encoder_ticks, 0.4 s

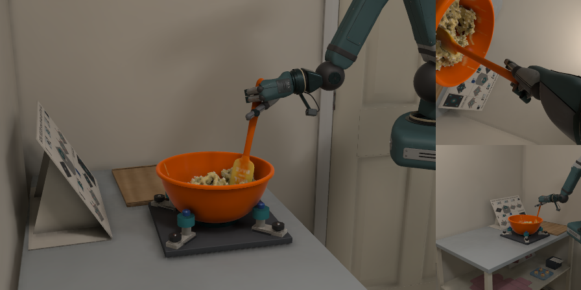R joints -32 12 142 -55 -74, 521 252 303, 96 -9 -28, 13 98 14, 0, tips 66 96 79, 23 46 57, 5 45 53. Torso joints 712. Base. Camera 29 1611 606, 36 -89 -28, -93 -38 0
1687,2180,3661,1419,1210,0,66,96,79,23,46,57,5,45,53,712,0,0,2048

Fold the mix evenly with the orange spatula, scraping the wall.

1645,2325,3489,1461,1192,0,64,96,79,23,48,55,5,48,52,712,0,0,2048
